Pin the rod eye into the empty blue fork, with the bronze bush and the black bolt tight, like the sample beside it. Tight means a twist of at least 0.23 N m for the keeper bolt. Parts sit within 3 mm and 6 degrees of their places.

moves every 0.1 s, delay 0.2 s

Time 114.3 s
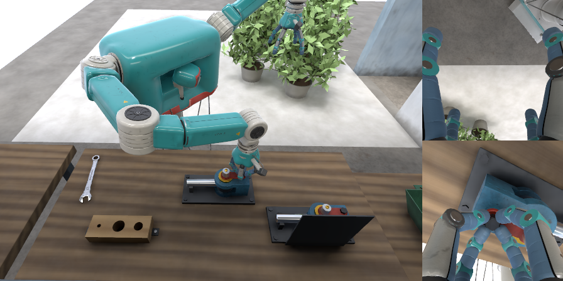C545 R528654370500600500416500554013t500486623i514500622m500513622r487500622e458589352 L575592481501600500428500430126t500573623i573500623m500427623r427500623e568553552

R499498501500553500500t500510495i486500493m500487493r513500494
R499498501500552500500t500509495i488500494m500489494r511500494
R499498501500552500500t500510495i487500493m500487493r513500493e499496500
R499498501500552500500t500507496i490500495m500490495r509500495
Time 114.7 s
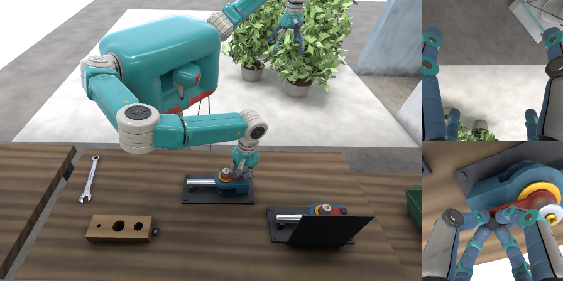C545 R528654370500600500479500598013t500487622i513500622m500513622r487500622e458589352 L575592481501600500428500430126t500573623i573500623m500427623r427500623e568553552

R499498501500552500500t500509495i489500494m500489494r511500494
R499498501500552500500t500510495i487500493m500487493r513500493
R499498501500552500500t500511494i485499492m500485492r515499492e499496500
R499498501500552500500
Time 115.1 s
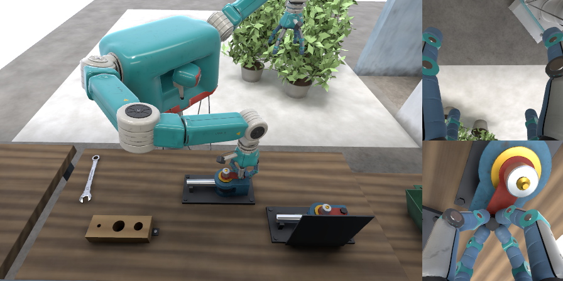C545 R528654370500600500554500584013t500487622i514500622m500513622r487500622e458588353 L575592481501600500428500430126t500573623i573500623m500427623r427500623e568553552

R499498501500553500500
R499498501500553500500t500509495i487499493m500487493r513499493
R499498501500552499500t500511495i485499492m500485492r515499492e501495500
R499498501500549499500t500507496i490499495m500490495r509499495
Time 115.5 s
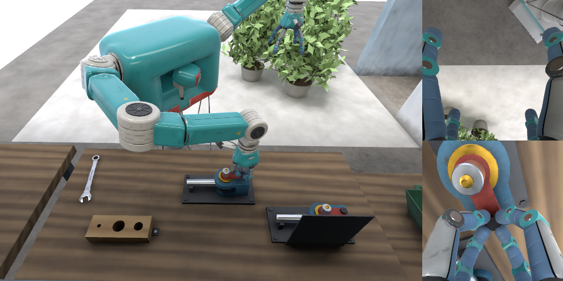C545 R528654370500600500595500530012t500487622i513500622m500513622r487500622e458587353 L575592481501600500428500430126t500573623i573500623m500427623r427500623e568553552

R499498501500530500500t500507497i490499495r509499495
R499498501500511500500t500508496i488499494m500488494r511499494
Rt500507496i490499495m500489494r510499495
Ri489499494r511499495
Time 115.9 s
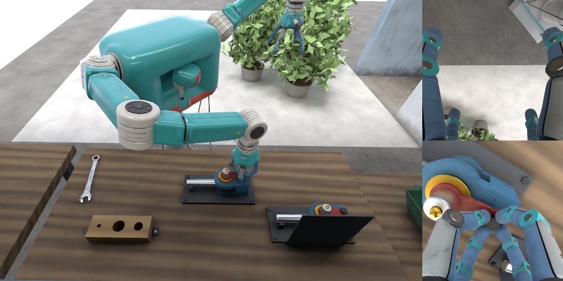C545 R528654370500600500594500465013t500487622i513500622m500513622r487500622e459586353 L575592481501600500428500430126t500573623i573500623m500427623r427500623e568553552

Rt500511494i484499491m500484490r516499491
R499498501500503500500t500519488i474499482m500473481r526499482
R499498501500506500500t500524483i468500474m500467473r532500474
R499498501500508500500
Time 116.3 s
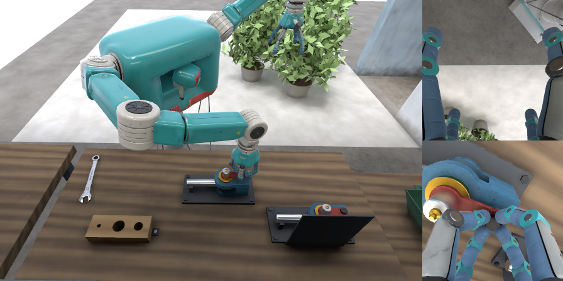C545 R528654370500600500593500464012t500487622i513500622m500513622r487500622e458586353 L575592481501600500428500430126t500573623i573500623m500427623r427500623e568553552

R499498501500509500500
R499498501500511500500
R499499501500512500500
R499499501500513500500
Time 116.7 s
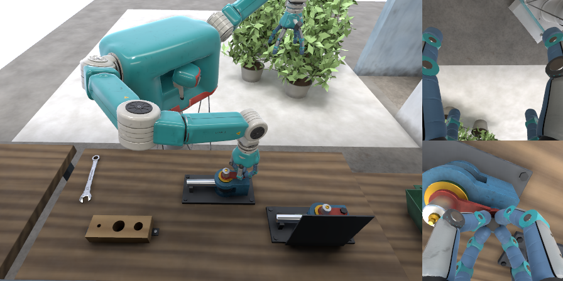C545 R528654370500600500589500455011t500488622i513500622m500512622r488500621e459586353 L575592481501600500428500430126t500573623i573500623m500427623r427500623e568553552

R499499501500513500500
R499499501500513500500
R499499501500513499500
R499499501500510499500
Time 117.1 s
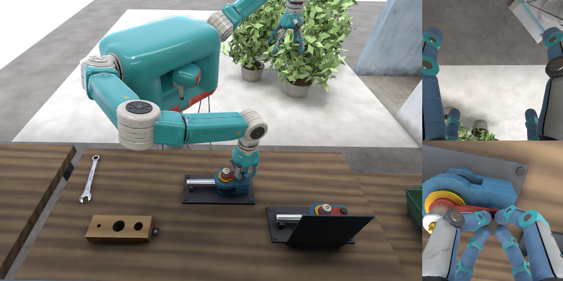C545 R528654370500600500579500439011t500488622i513500622m500512622r488500621e459586353 L575592481501600500428500430126t500573623i573500623m500427623r427500623e568553552

R499499501500507500500
R499499501500506500500
R500499501500505500500
R500499500500505500500t500521485i468500474e501498500
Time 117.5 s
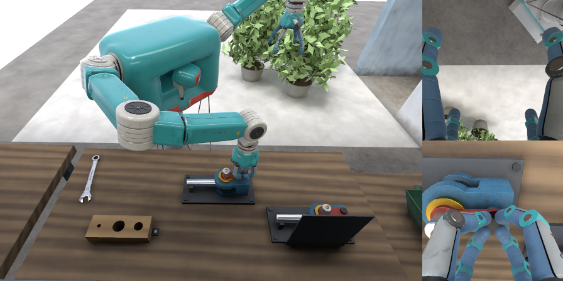C545 R528654370500600500569500428010t500489621i513500622m500513622r487500621e458586353 L575592481501600500428500430126t500573623i573500623m500427623r427500623e568553552

R500500499500506500500t500517488m500466472r532500474e500497501
R500502499500509500500t500516488m500468474
R500502499500511500500
R500502499500513501500
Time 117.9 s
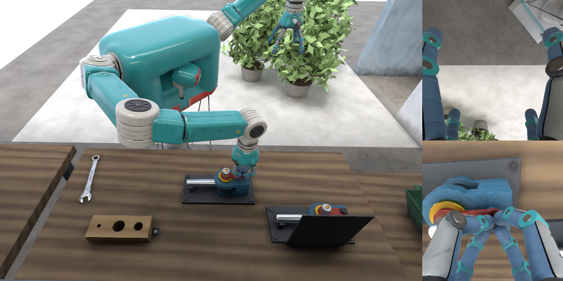C545 R527654370500600500564500424005t500493619i511500621m500512621r488500621e458585353 L574592481501600500428500430126t500573623i573500623m500427623r427500623e568553552

R500502499500513501500
R500502499500513500500
R499502499500514500500
R499502499500514500500
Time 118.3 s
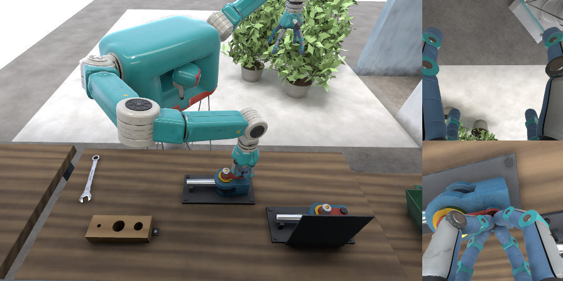C545 R528654370500600500548500412005t500493619i511500621m500512621r488500621e459585353 L575592481501600500428500430126t500573623i573500623m500427623r427500623e568553552

R499502499500513500500
R499502499500513500500
R499502499500513501500
R499502499500512501500
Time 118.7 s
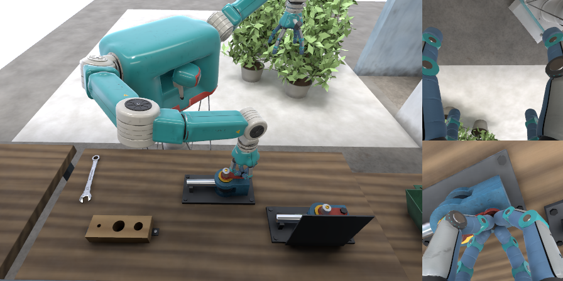C545 R528654370501600500532500405005t500493619i511500621m500512621r488500621e458584353 L575592481501600500428500430126t500573623i573500623m500427623r427500623e568553552

R499502499500510500500
R499502499500507500500
hold
hold
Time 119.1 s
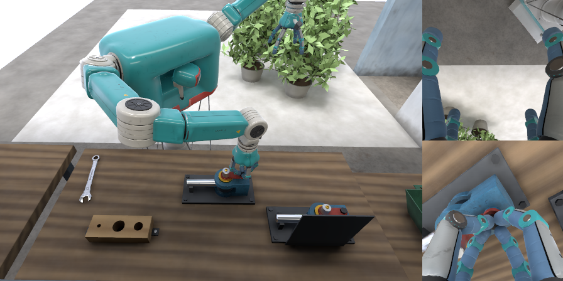C545 R528654370500600500516500401005t500493619i511500621m500512621r488500621e458584353 L575592481501600500428500430126t500573623i573500623m500427623r427500623e568553552

R499501499i470500476m500469475r530500475
R499500499t500505495i482500487m500480486r519500486
R499498499t500483503i508500499m500507499r493500499
R499495499t500468504i528500502m500527502r473500502
R499489500t500469505i532500502m500533502r468500502e500490501
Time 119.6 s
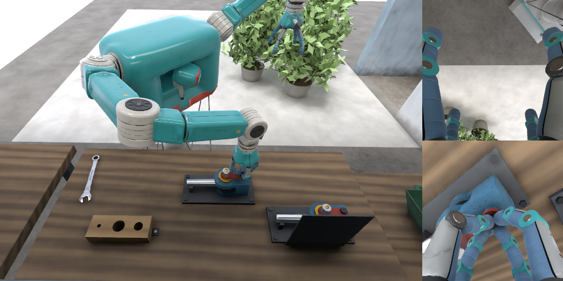C545 R528654370500600500514500401006t500493619i511500621m500512621r488500621e459584353 L575592481501600500428500430126t500573623i573500623m500427623r427500623e568553552

R499483501t500478502i526500503m500527503r473500503e500488501
R498478502i512500500m500513500r487500500
R496476502t500496500i504500500m500504500r496500500
R495471502i501500500
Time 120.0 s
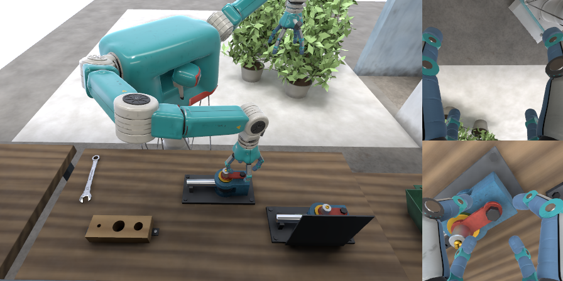C545 R527649370500600500513500401066t500461623i540500623m500540623r460500623e458581353 L575592481501600500428500430126t500573623i573500623m500427623r427500623e568553552

R492469504
R489468506
R486470507
R484473507
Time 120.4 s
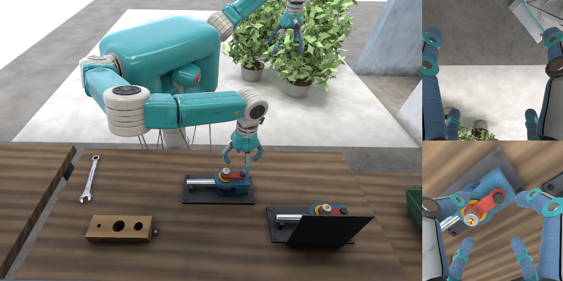C545 R525636371500600500513500401070t500458623i542500623m500542623r458500623e456575352 L575592481501600500428500430126t500573623i573500623m500427623r427500623e568553552

R483477507
R484481507e489486498
R486486507
R489490506
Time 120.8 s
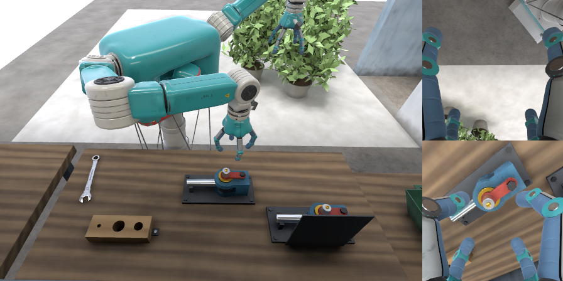C545 R517625374500600500513500401070t500458623i542500623m500542623r458500623e449567350 L575592481501600500428500430126t500573623i573500623m500427623r427500623e568553552

R492493503
R496495502
hold
hold
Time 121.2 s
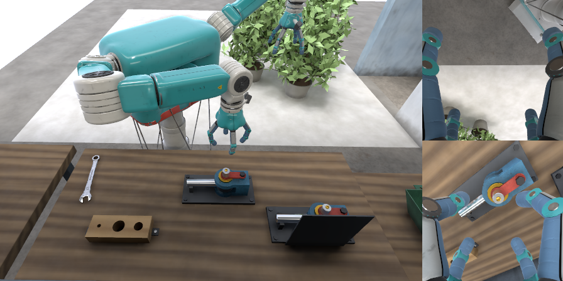C545 R514622376500600500513500401070t500458623i542500623m500542623r458500623e446565350 L575592481501600500428500430126t500573623i573500623m500427623r427500623e568553552

hold
hold
hold
hold
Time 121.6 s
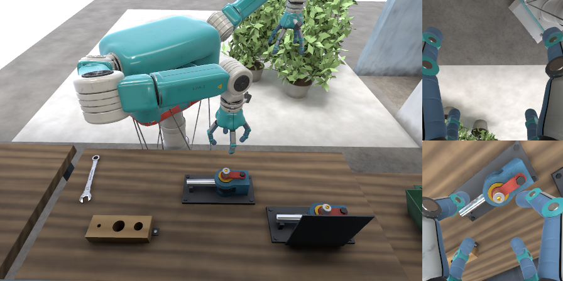C545 R514622376500600500513500401070t500458623i542500623m500542623r458500623e446565350 L575592481501600500428500430126t500573623i573500623m500427623r427500623e568553552

hold
hold
hold
hold
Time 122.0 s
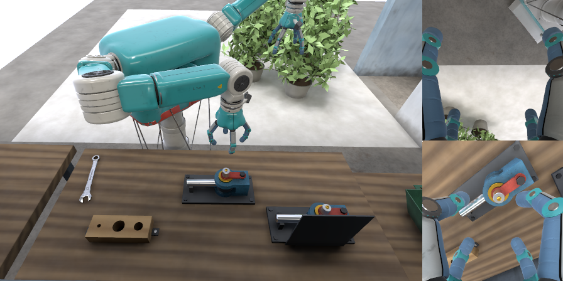C545 R514622376500600500513500401070t500458623i542500623m500542623r458500623e446565350 L575592481501600500428500430126t500573623i573500623m500427623r427500623e568553552

done
